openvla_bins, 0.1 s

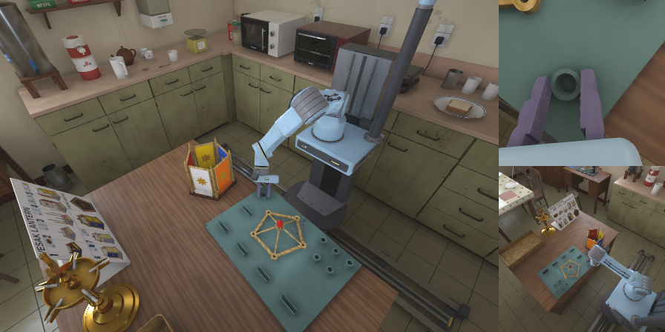R 48 123 1053, -5 100 6, -99 -5 10, 31. Base. Camera 843, -3 -73 -69

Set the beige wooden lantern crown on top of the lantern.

126 130 126 128 128 128 0 128 128 128
